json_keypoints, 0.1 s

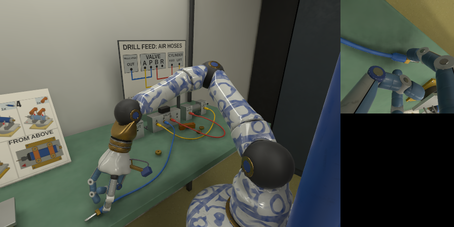R 331 309 875, -7 40 -91, -12 90 41, 36, tips 0 28 102, 22 12 147, -21 12 146. Base. Camera -73 411 1277, 72 -59 -36, -64 -77 -1
{"arm": {"points": [338.4, 260.3, 984.7, 333.9, 283.5, 863.8, 327.3, 334.0, 886.6], "thumb": [0.0, 28.3, 102.1], "index": [21.6, 12.1, 146.8], "middle": [-21.3, 12.3, 146.1]}, "base": [0.0, 0.0, 0.000]}

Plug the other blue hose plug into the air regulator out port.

{"arm": {"points": [338.8, 259.7, 974.1, 334.7, 283.0, 853.3, 328.2, 333.3, 875.9], "thumb": [0.0, 28.1, 101.9], "index": [22.3, 12.5, 146.8], "middle": [-21.7, 12.2, 146.0]}, "base": [-0.1, 0.0, 0.000]}
